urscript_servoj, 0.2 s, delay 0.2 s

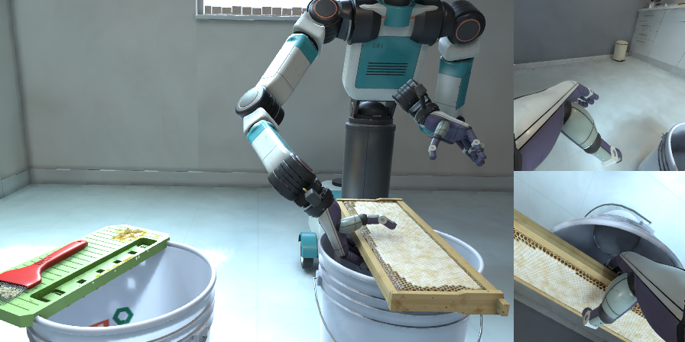R joints 57 34 -43 64 97 -62 96, 660 -127 377, 15 99 -8, -1 -8 -100, 71, tips 15 7 122, 21 104 119, 4 83 123, -12 86 120, -27 89 104. L joints -2 12 -47 143 -66 -98 119, 383 121 497, 65 -12 -75, -18 -98 0, 93, tips 15 10 122, 21 -103 119, 4 -105 123, -13 -106 119, -28 -102 98. Torso joints 44. Camera 1421 -374 705, -97 0 -24, 0 100 2
servoj([0.9908, 0.5870, -0.7450, 1.1245, 1.6889, -1.0876, 1.6701]) # right
rq_move(60) # right
set_thumb([0.015, 0.007, 0.122]) # right
set_index([0.021, 0.104, 0.119]) # right
set_middle([0.004, 0.083, 0.123]) # right
set_ring([-0.012, 0.086, 0.120]) # right
set_little([-0.027, 0.089, 0.104]) # right
servoj([-0.0388, 0.2062, -0.8232, 2.5006, -1.1502, -1.7023, 2.0701]) # left
rq_move(0) # left
set_thumb([0.015, 0.010, 0.122]) # left
set_index([0.021, -0.103, 0.119]) # left
set_middle([0.004, -0.105, 0.123]) # left
set_ring([-0.013, -0.106, 0.119]) # left
set_little([-0.028, -0.102, 0.098]) # left
set_torso([0.044])

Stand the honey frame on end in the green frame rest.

servoj([0.9299, 0.5284, -0.6414, 1.0361, 1.8386, -1.1013, 1.5011]) # right
rq_move(79) # right
set_thumb([0.015, 0.010, 0.122]) # right
set_middle([0.004, 0.074, 0.123]) # right
set_ring([-0.012, 0.078, 0.120]) # right
set_little([-0.028, 0.090, 0.104]) # right
servoj([-0.0365, 0.2043, -0.8237, 2.4985, -1.1495, -1.7013, 2.0682]) # left
